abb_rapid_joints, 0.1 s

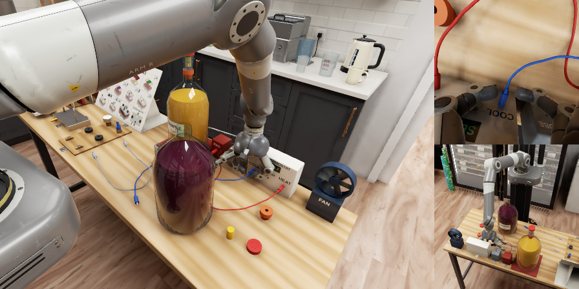R joints 29 68 27 78 -55 49 -92, 690 -141 46, 2 -4 -100, -6 100 -4, 26, tips 0 -25 158, 30 123 158, 0 24 160, -30 122 159. Torso joints 868. Base. Camera 53 -359 610, 72 40 -56, 52 -85 6
MoveAbsJ [29.2,67.8,27.3,78.3,-54.9,49.5,-92.3], vmax, fine, tool0;
g_MoveTo 25.5;
Set_thumb [0.0,-25.2,158.4];
Set_index [30.3,123.2,157.9];
Set_middle [0.0,23.6,160.1];
Set_ring [-30.3,122.2,159.2];
Set_torso [868.2];
Set_base [0.0,0.0,0.0];

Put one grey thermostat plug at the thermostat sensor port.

MoveAbsJ [29.2,67.6,27.3,78.3,-54.8,49.6,-92.4], vmax, fine, tool0;
g_MoveTo 24.1;
Set_thumb [0.0,-24.6,157.7];
Set_index [30.3,124.0,156.7];
Set_middle [0.0,22.8,159.9];
Set_ring [-30.3,125.1,156.7];
Set_base [0.2,0.0,0.0];
